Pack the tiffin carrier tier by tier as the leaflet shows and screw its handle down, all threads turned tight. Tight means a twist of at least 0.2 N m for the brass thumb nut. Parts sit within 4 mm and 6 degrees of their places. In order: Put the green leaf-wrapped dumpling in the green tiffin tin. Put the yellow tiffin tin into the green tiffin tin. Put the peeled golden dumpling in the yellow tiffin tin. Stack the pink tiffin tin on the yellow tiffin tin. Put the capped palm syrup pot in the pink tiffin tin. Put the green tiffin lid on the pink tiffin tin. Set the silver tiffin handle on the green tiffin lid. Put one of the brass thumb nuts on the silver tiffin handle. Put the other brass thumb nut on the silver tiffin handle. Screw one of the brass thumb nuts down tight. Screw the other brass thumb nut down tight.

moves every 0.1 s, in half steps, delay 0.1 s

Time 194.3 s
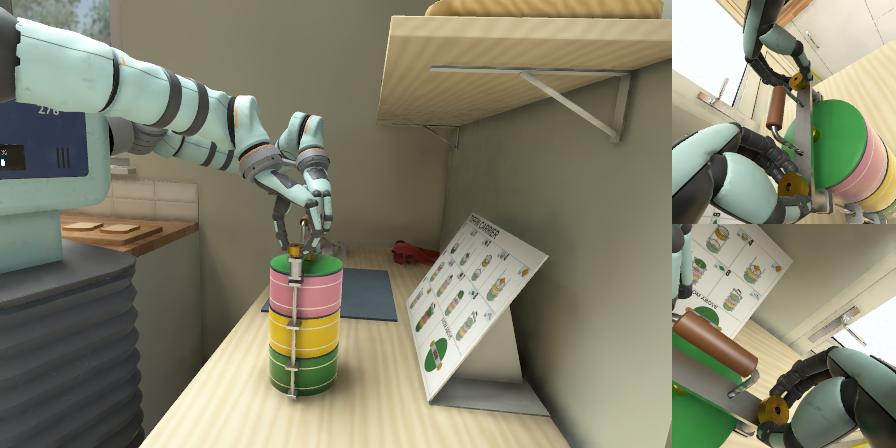C511 R485534385500600500591500460022t513522604i520557605m505557605e418481335 L491535421500600500457500590021t515477604i520443605m505442605e448509504

Rt500499500i500503500m500503500 Lt500501500i500497500m500497500
R497496499500474500500t499499500m500502500 L497498499500474500500t500501499i500499500
R496498500500432500500 L497498499501432502500m500499500e503490501
R496498500502402499500 L497496497501404502500
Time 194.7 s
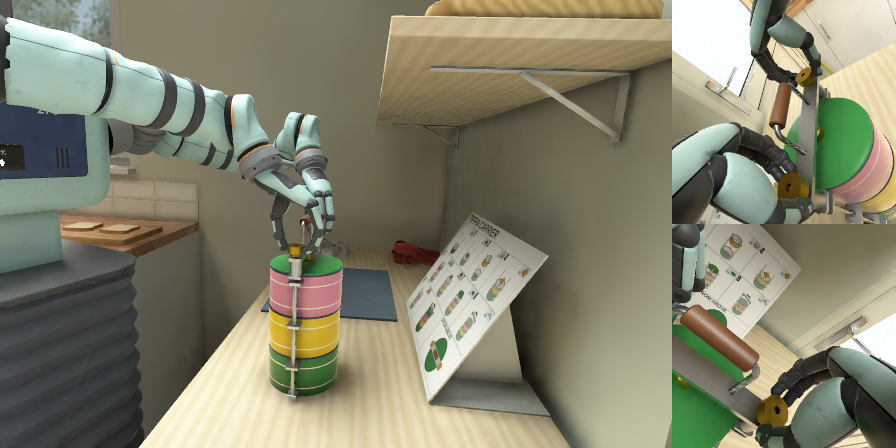C511 R486535386500600499597500474027t513521604i520560605m505560605e418482333 L491535421500600500443500582025t515478604i519441605m505440605e447508504

R494496496503392501500t500499500 L496494495502394499500t500502500
R496496495503392501500t500497500i500501500m500501500 L497494497501392497500
R499496498502392499500 L497496499499392498500t499502500i500499500
R501496502503416497500t500502501i500496500m500496501 L498496501499418498500t498498501i501503501m500504501
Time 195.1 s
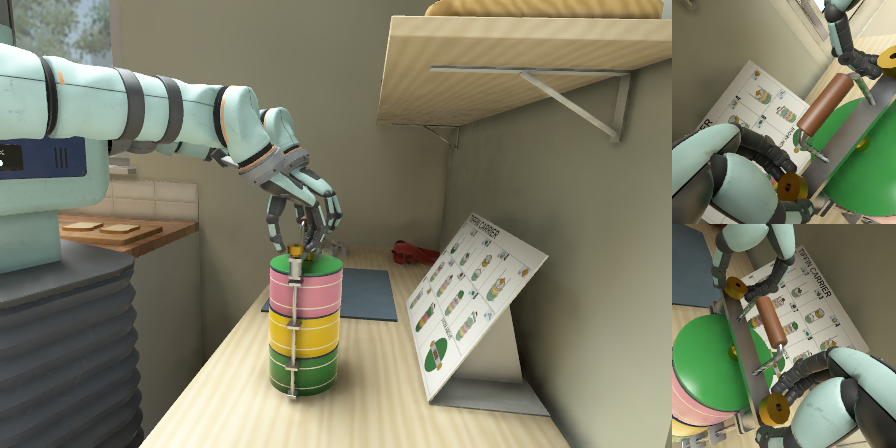C511 R485535385499600499586501552029t512520603i520561605m505560605e414490321 L491535421499600500401499517027t515480604i519442605m505440605e453504499

R499496503504462499500m500496501 L498496501502462499500
Rm500496500 Lm500504501
Rt501500500i499500500m500499500 Lt500495499i500503499m500503499e500510496
R494498500500524500500t501507498i499497499m500496498 L494496500500526500500t501485496i499507498m500507497
